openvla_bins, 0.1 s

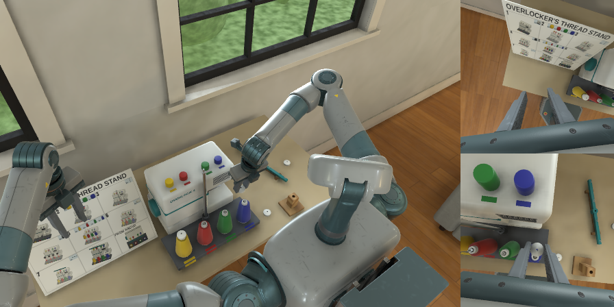R 40 124 1277, -15 51 84, 84 -38 38, 31. L -418 189 912, -3 69 72, 53 -60 60, 48. Base. Camera 1204, 3 -69 -72

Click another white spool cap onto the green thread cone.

118 137 120 128 128 128 41 128 128 128 128 128 128 96 128 128 128
